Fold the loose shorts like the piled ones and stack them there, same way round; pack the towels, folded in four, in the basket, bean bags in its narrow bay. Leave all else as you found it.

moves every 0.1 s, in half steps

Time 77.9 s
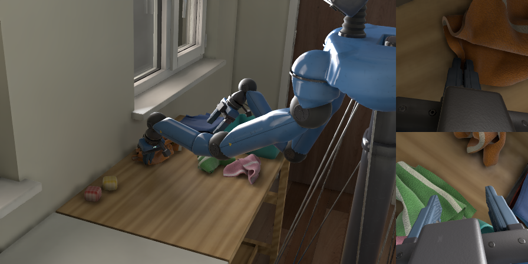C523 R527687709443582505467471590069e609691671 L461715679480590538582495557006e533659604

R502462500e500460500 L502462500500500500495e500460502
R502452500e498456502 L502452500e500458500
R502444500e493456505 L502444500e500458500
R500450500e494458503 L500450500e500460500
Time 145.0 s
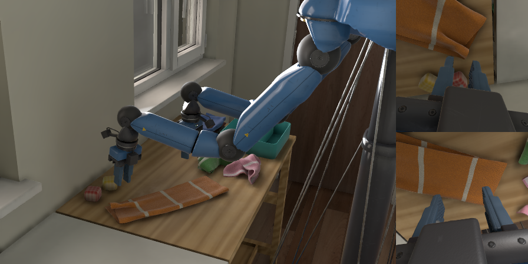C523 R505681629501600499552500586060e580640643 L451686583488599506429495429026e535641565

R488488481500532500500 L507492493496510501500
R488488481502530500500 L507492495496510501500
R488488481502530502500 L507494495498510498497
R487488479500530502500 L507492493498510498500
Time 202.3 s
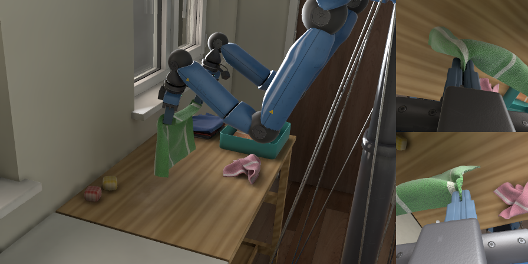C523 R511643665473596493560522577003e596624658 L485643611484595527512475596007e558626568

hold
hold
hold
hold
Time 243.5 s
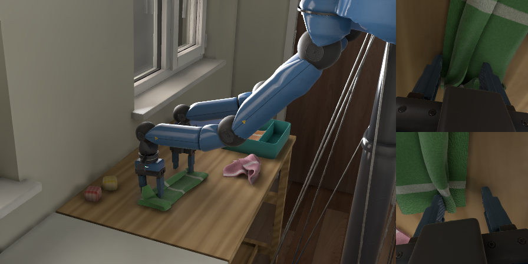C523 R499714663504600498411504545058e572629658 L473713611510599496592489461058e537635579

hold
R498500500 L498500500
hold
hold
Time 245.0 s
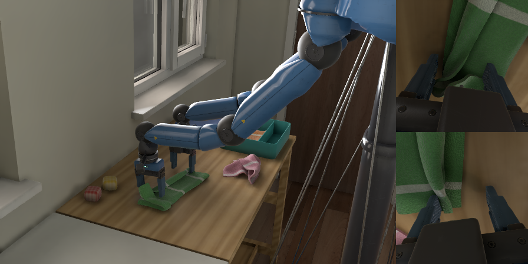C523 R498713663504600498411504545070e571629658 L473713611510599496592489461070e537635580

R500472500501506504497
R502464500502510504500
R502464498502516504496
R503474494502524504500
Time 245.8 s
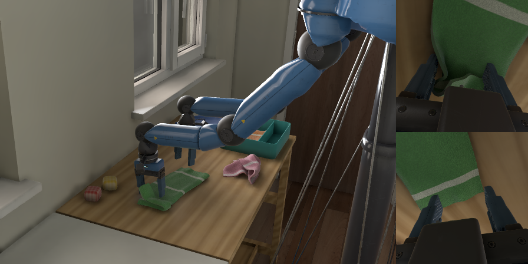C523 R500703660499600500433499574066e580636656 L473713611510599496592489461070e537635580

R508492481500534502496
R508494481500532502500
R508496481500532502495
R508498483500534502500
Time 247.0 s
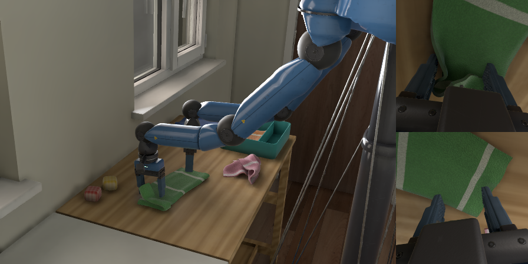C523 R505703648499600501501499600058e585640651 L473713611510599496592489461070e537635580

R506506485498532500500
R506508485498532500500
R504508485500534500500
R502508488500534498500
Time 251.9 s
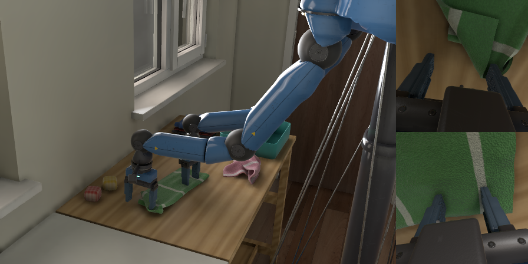C523 R506715643500600500557500582056e584639649 L464710589496600501592504460081e543642568

L492486481500500500495
L494482485500500502500
L497476488499500504491
L499470492
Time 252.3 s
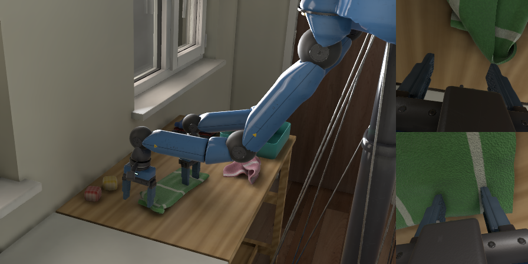C523 R506715643501600500557500582056e584639649 L463705586495600501592505460076e543642566

L501468494498500502489
L501474496498500502500
L502480498500500502500
hold
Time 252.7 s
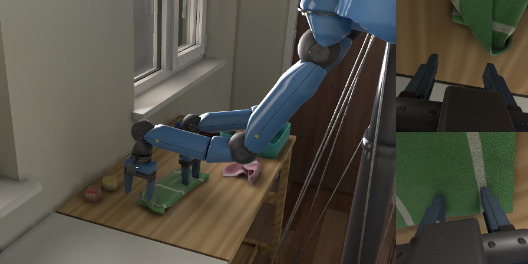C523 R506715643500600500557500582056e584639649 L463700585493600501592507460070e545643566

L500498498
hold
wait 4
L498500502
hold
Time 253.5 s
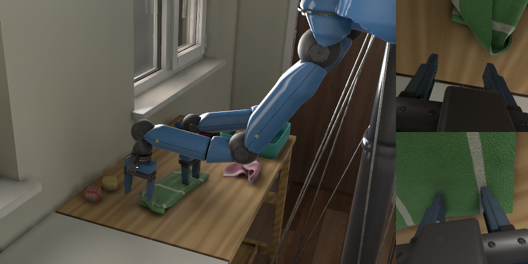C523 R506715643500600500557500582056e584639649 L463700585493600501592507460070e545643566

hold
hold
L505500507500500500495
L512500517502498502484
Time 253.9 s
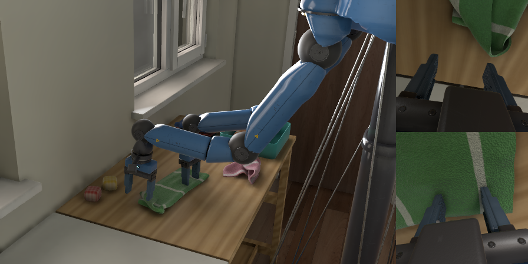C523 R506715643501600500557500582055e584639649 L464700587493600501592507461070e545643566

L518500528
L523500535502498500476
L525502539504498499500
L525504539504498501489
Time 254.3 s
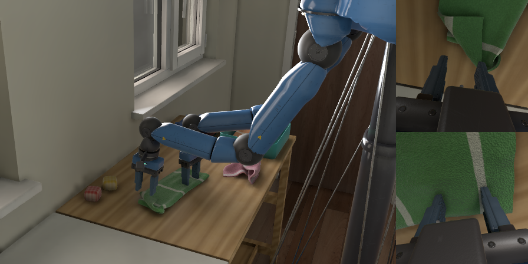C523 R506715643500600500557500582056e584639649 L468700593492600503592508462044e549645567

L523504537504498501500
L523504537504498499493
L525504537506498499500
L525506537506498499494
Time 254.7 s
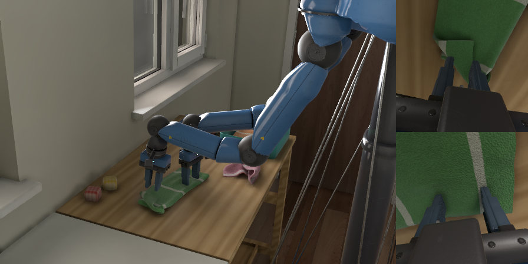C523 R506715643500600500557500582056e584639649 L474701602492599507593510464020e553646569

L525512539504498498500
L525514539504498498494
L523518535506500497500
L520522528506500497500
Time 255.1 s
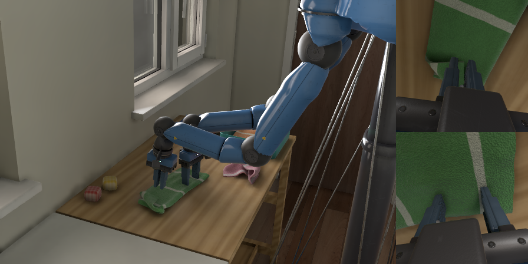C523 R506715643500600500557500582056e584639649 L480704611493599510593510465014e555647570

L517530522
L514536516
L503538506
L491536495
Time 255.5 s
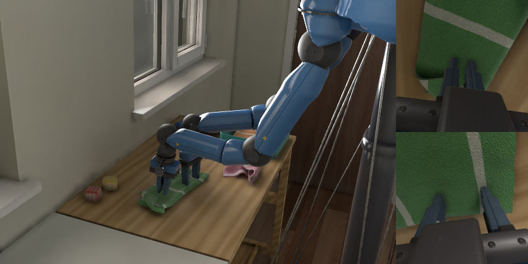C523 R506715643500600500557500582056e584639649 L482711613494599510593509466014e556647571

L478520487
L467504480
L462498475
L460498473
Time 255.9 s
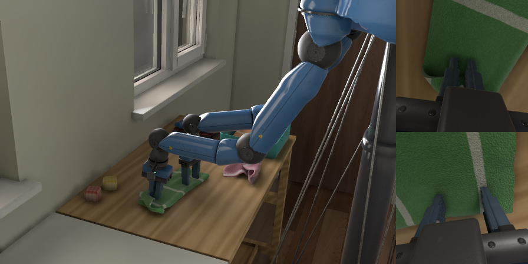C523 R506715643500600500557500582056e584639649 L474714608494599511593509466014e552646571

L460496473499498504500
L461494475497498506500
L462494475497500506500
L462494475497500506500
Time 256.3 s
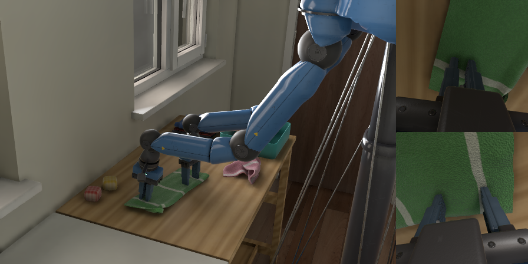C523 R506715643500600500557500582056e584639649 L466713603490599509593512466014e547643570

L461496475495500507500
L461498475495500507500
L461496475497500506500
L461496475497500506500
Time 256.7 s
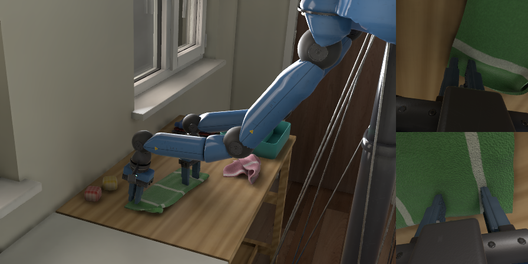C523 R506715643500600500557500582055e584639649 L457712597485599506593516466014e542641570

L462494475497500506500
L464490474
L468482474
L475474475500500500507
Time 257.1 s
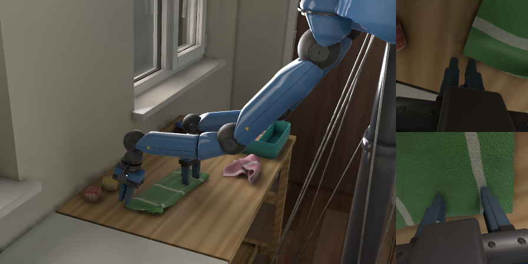C523 R506715643500600500557500582055e584639649 L450709591483598505592518465014e536637569

L483470476
L489468477498500500513
L495466476
L499462480500498500516
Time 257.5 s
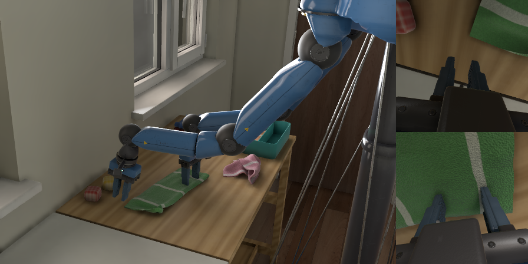C523 R506715643500600500557500582055e584639649 L448702586483598504592518466029e536637567

L504468483
L505476489
L503488494
L502496498
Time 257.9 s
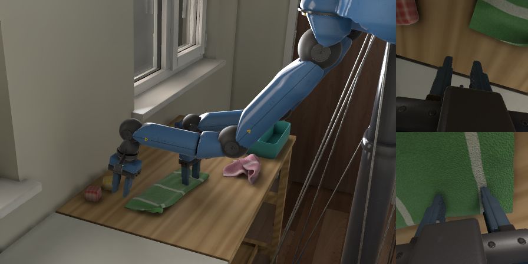C523 R506715643500600500557500582055e584639649 L449697584483598504592518466030e537638565

hold
hold
R500488502500500500503 L501496510500502500500
R498470502500500502505 L503492522500504500496
R493450505501500504500 L504486534500504498500
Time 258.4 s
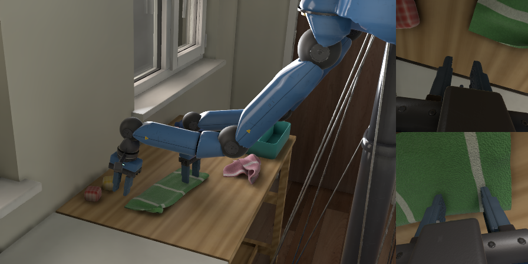C523 R506712643500600500557500582055e585640649 L449696586483598505592518465030e537638566

R487438508503498506509 L505482542500506498494
R479436511505498507500 L508480543500506500500
R469438512505498507505 L508480543502506500497
R458442515505498505500 L506480544502506498500
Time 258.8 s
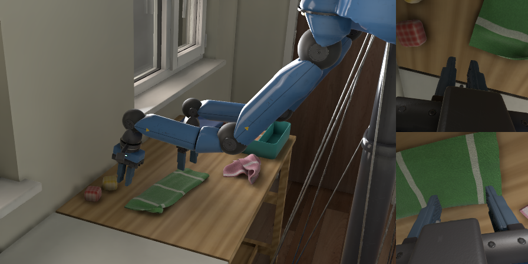C523 R501698645494600503556501583069e584639649 L450692595484599506590517461021e537637570

R448446521505498505504 L506480546500506498497
R444456523505498507500 L506482546500506500500
R444466523505498507505 L506482546502506500500
R441472524505498507500 L508480543502506498500
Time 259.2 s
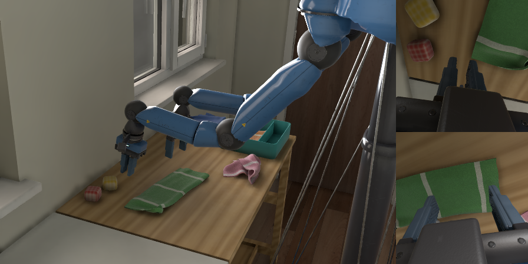C523 R489689650490599506555501584078e575633650 L452688605485599507589516457018e535636574

R439476524505498505500 L507480541500506498496
R448484521505498505500 L506484533500506500500
R462492515 L505490526
R481496506 L502494514
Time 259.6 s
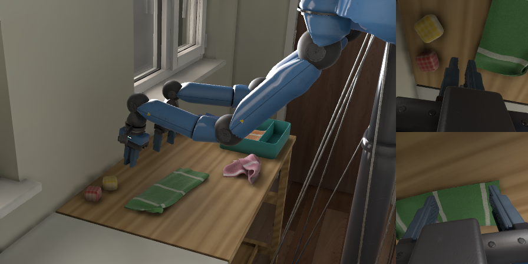C523 R479685654486599509554500584078e566624651 L453685613486599507587516453014e535634578

R494496501
hold
hold
hold
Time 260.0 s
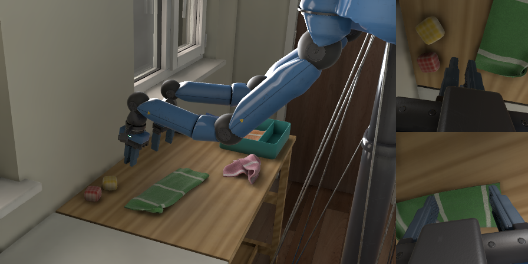C523 R477685655486599509554500584078e565623651 L453684614486599507587516454014e534634578

hold
R500508500e502510500 L500508500e498508500
R500522500e502524500 L502522500e498522500
R502536500e502538500 L502536500e500536500
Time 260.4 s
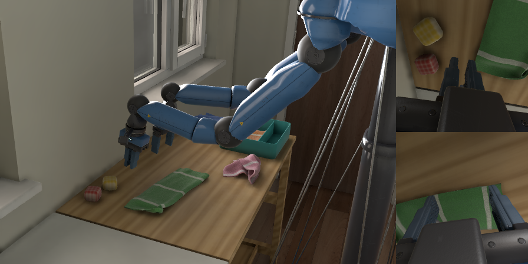C523 R477689655486599509554500584078e565625651 L453688614486599507587516453014e534636578

R500546500e500542500 L500546500e500540500
R500552500e500542500 L500552500e498540500
R500546500e500540500 L500546500e498540500
R500540500e500540500 L500540500e498540500
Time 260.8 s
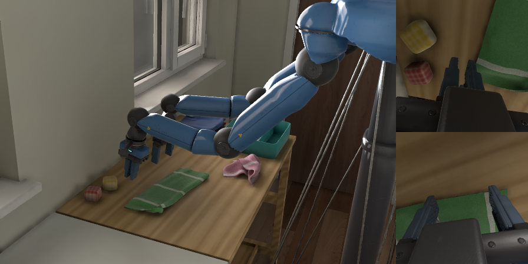C523 R477699655486599509554500584078e565634651 L453699614486599507587516453014e535645578

R500536500e500542500 L500536500e498540500
R500538500e502542500 L500538500e498540500
R500540500e502542500 L500540500e498540500
R500542500e500542500 L500540500e500540500
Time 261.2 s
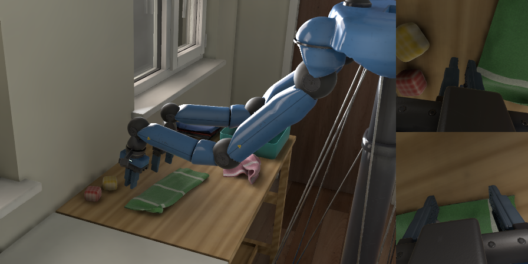C523 R477708655486599509554500584078e565643651 L453708614486599507587516453014e534654578

R500536500e502542500 L502536500e500540500
R500522500e502540500 L502524500e498536500
hold
hold
